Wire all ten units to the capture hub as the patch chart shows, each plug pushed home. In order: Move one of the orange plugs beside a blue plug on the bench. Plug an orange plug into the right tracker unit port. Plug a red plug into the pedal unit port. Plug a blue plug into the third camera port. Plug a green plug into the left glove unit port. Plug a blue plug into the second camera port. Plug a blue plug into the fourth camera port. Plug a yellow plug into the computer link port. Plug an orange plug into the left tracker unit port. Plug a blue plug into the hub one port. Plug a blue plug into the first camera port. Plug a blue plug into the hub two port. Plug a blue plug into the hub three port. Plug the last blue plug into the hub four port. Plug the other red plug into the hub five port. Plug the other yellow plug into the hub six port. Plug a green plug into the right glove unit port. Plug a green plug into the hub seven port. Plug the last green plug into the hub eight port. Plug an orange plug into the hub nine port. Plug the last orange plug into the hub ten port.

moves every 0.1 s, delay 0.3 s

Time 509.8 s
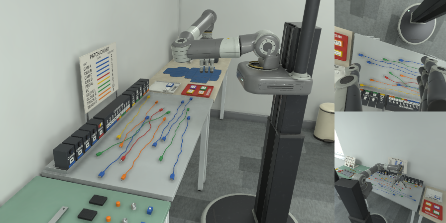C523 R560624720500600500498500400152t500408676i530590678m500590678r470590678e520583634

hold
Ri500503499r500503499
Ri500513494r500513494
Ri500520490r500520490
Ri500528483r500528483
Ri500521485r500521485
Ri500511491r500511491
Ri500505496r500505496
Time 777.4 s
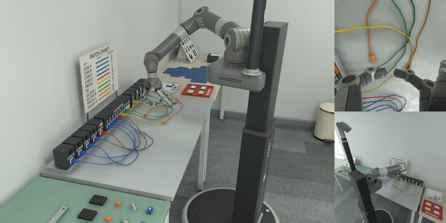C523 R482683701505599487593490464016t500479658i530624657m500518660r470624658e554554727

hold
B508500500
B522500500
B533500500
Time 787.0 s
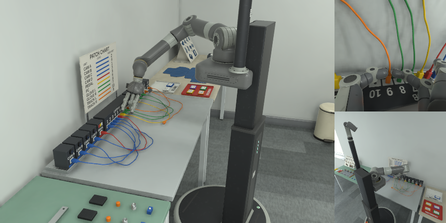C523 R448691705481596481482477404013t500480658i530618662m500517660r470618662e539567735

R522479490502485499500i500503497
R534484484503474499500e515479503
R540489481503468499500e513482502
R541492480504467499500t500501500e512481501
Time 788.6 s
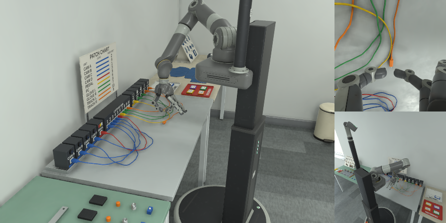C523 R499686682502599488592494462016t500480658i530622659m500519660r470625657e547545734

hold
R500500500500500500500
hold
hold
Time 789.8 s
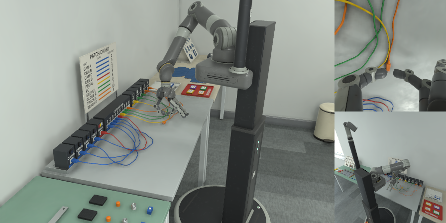C523 R501694683502599488592494462012t500481657i530619662m500516659r470624658e546550735

R501507500t500500501i500505496m500501501
R500504499i500504496r500503497
R500503500
R501501500
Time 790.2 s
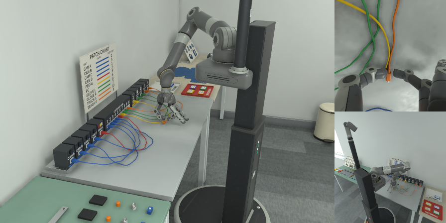C523 R501701684502599488592494461013t500481658i530620661m500517660r470622659e545556736

R505500498i500505496r500504496
R509500496i500503497
R510500495i500503497
R509501496i500501499
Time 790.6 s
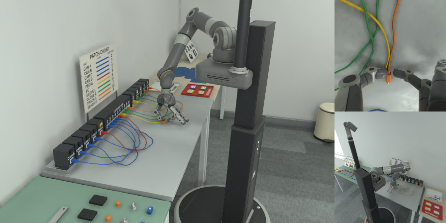C523 R502702683502599488592494461013t500481658i530622659m500517660r470622659e545557736

R504503498
R499505500
hold
R499501501
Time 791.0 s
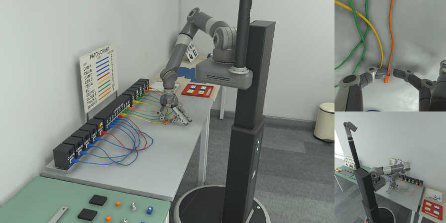C523 R505702682502599488592494461013t500481658i530625657m500517660r470622659e546557737

hold
Rt500498501
hold
hold
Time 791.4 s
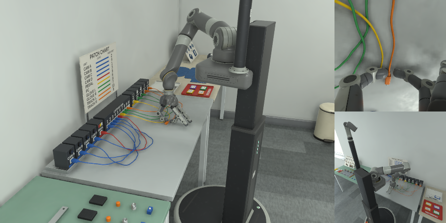C523 R505703682502599488592494461011t500482657i530625657m500517660r470622659e546558737

Rt500503501m500495500r500503498
Rt500504501
Rm500495500
Rt500504500m500495500
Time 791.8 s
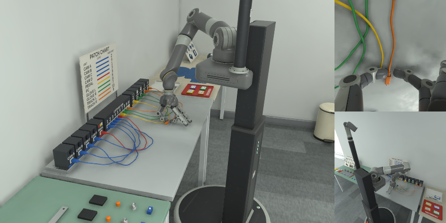C523 R505703682502599488592494461010t500483657i530625657m500516660r470623659e546558737

Rt500504500m500495500
Rt500504500m500495500
R501496500t500500499m500499499e503497501
R501485500t500503498i500497503m500495497r500497502e506489500
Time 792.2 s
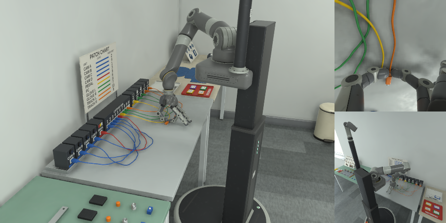C523 R504703682501599488592494461001t500486658i530625657m500510660r470625657e546558737

R496474503500506499500t500504498i500493506m500494497r500493506e509480499
R489467508499515498500t500504498i500493506m500493497r500492506e513476499
R481466513498523498500t500504498i500492506r500492506e517479500
R475469518498530497500t500505497i500492506m500492496r500492506e517487501
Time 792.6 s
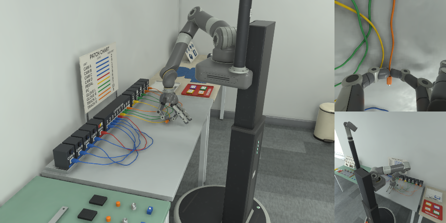C523 R504696683502599488590493457000t500487658i530622659m500508660r470622659e548553737

R472473520497535496500i500492506r500492505e516495502
R470477522497536497500i500492505r500492505e512499502
R468484524497536498500i500492505r500492505e509504503
R467491525496537498500i500492505r500493504e506511504
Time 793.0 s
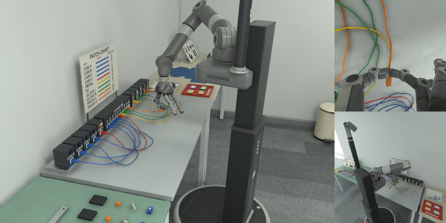C523 R494682690500599485563488423000t500487658i530613667m500508660r470612667e556546737

R466499525496536499500i500492505r500493504e502516504
R464507526496535500500i500493504r500493504
R462514524497529500500
R461519521498521500500r500494503
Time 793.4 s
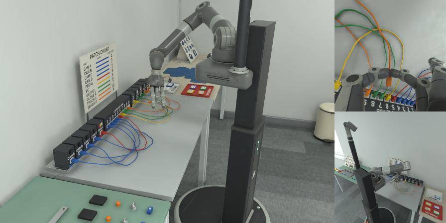C523 R479678700493598481511482402000t500487658i530603673m500508660r470603672e558550738

R464519516499513501500e481527499
R471516511500506501500
R481512507
R488508503501500501500
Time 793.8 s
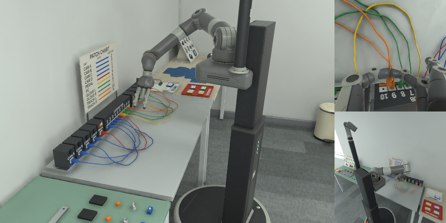C523 R462685709487597480477477405000t500487658i530599675m500508660r470596675e550561739

R493504502
R497502501
hold
hold
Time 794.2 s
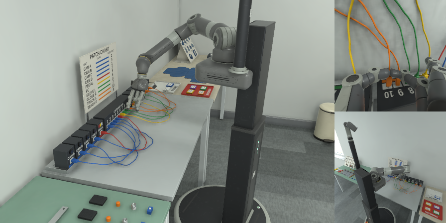C523 R455689712486597480475478406000t500487658i530599675m500508660r470595676e545566737

hold
R499501502498499499500
R498503504493496496500
R497504504490495495500
R497504504491495495500
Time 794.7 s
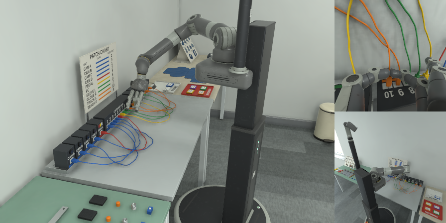C523 R455689712486597480476477406000t500487658i530599675m500508660r470595676e545567737

R496504502493496496500
R496504500495498497500
R496503500
R497503500
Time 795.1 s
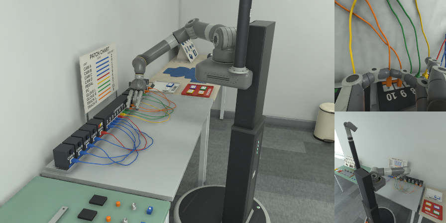C523 R454691713495594467480467408000t500487658i530599675m500508660r470595676e541574736

R497503500500500500500
R497502500
R497500501
R497498501502500502500
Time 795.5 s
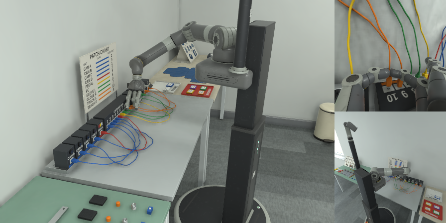C523 R453692713498593464481464409000t500487658i530599675m500508660r470595676e538577735

R496497500507502507500
R496496500511503511500
R495494500510503511500e517485506
R494495501508502509500
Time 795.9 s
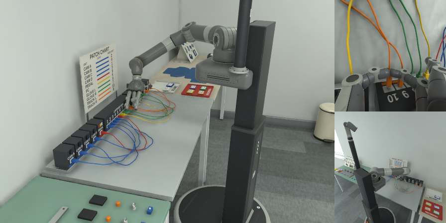C523 R452692713495594466481466408000t500487658i530599675m500508660r470595676e540575735

R492496501
R491497502
R490497503
R490497503
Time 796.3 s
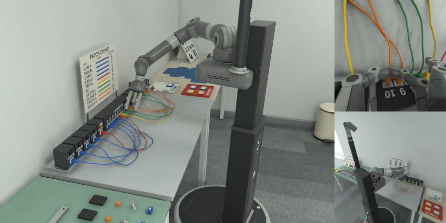C523 R451691713482596479481476405000t500486659i530599675m500508660r470595676e545570737

R492498502
hold
hold
R497499501i500500499r500501500
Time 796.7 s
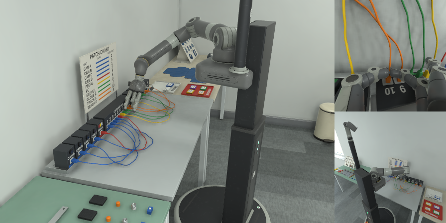C523 R450691714482596479481476405000t500486659i530599675m500508660r470595676e544570737

R500499500t500502497i500509494m500498497r500511494
R501499500t500496499i500520487m500506499r500520489
Rt500494499i500520487m500510500r500521486
Rt500494500i500515489m500510501r500516489
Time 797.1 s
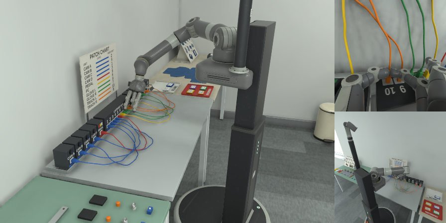C523 R450691713481596479481476405000t500486659i530598675m500508660r470596676e544570737

R501498500i500510492r500512490
R503489499t500498500m500502500r500507494
R508478498r500504497
R522471494502501499500e517471503
